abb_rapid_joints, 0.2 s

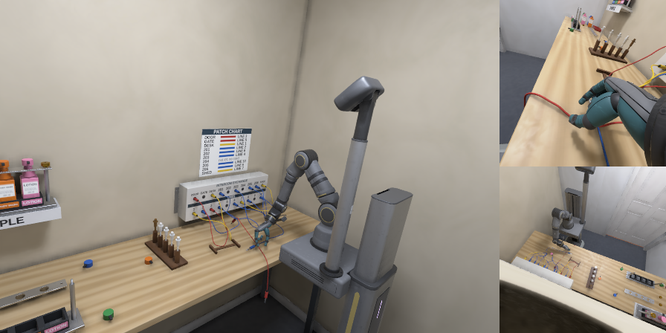R joints -4 36 -6 127 -108 -51 60, 333 124 42, -37 20 -91, 47 88 0, 15, tips 13 20 104, 13 59 105, 5 36 62. Torso joints 579. Base. Camera -492 1087 777, 69 -68 -26, -68 -73 11
MoveAbsJ [-3.7,35.7,-6.2,127.0,-107.8,-50.6,60.4], vmax, fine, tool0;
g_MoveTo 14.7;
Set_thumb [12.8,20.4,104.4];
Set_index [12.6,59.1,105.3];
Set_middle [5.1,36.4,62.3];
Set_torso [578.8];
Set_base [0.0,0.0,0.0];

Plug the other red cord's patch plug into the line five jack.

MoveAbsJ [-3.4,38.4,-4.0,129.5,-102.5,-47.7,54.3], vmax, fine, tool0;
g_MoveTo 14.9;
Set_thumb [12.8,20.5,104.4];
Set_index [12.6,58.6,105.3];
Set_middle [4.7,36.7,62.1];
Set_base [0.0,-0.1,0.0];
